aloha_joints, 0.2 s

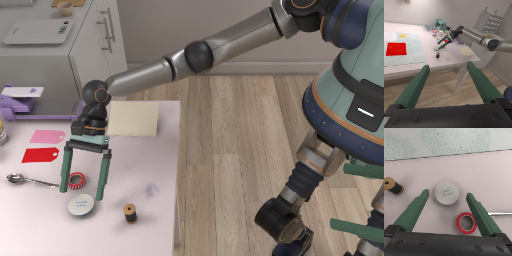R joints 49 40 -27 51 74 -62 135, 650 -391 42, 58 34 -74, 51 -86 1, 80. L joints 35 32 -6 116 -86 79 -8, 442 99 290, 26 -92 -31, -88 -36 32, 80. Torso joints 275. Camera 841 189 760, -50 -53 -69, -71 70 -2
[0.609, 0.565, -0.105, 2.021, -1.495, 1.378, -0.133, 1.00, 0.864, 0.697, -0.464, 0.892, 1.285, -1.078, 2.357, 1.00, 0.275]

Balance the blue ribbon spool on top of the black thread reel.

[0.609, 0.564, -0.105, 2.022, -1.495, 1.378, -0.133, 1.00, 0.871, 0.669, -0.473, 0.863, 1.266, -1.047, 2.355, 1.00, 0.275]
